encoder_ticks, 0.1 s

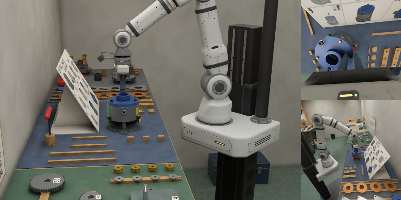R joints 38 6 121 0 53 0, 373 -245 132, 0 0 -100, -62 -78 0, 19. Torso joints 439. Base. Camera 1477 1013 611, -68 -67 -29, -71 71 1
2481,2117,3429,2049,2645,2052,19,439,0,0,2048

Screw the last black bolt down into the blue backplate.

2482,2118,3428,2049,2646,1693,19,439,0,0,2048
